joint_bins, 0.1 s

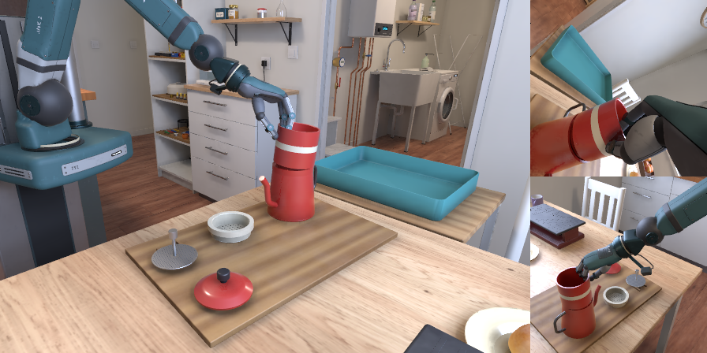R joints -16 12 119 -3 -27, 602 156 966, 37 -17 -91, 77 60 20, 0, tips 16 39 124, 21 53 125, 4 55 126. Torso joints 534. Camera 888 -608 1162, -36 87 -35, 92 39 2

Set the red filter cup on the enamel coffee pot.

128 128 131 126 128 0 128 128 128 128 128 128 128 128 128 128
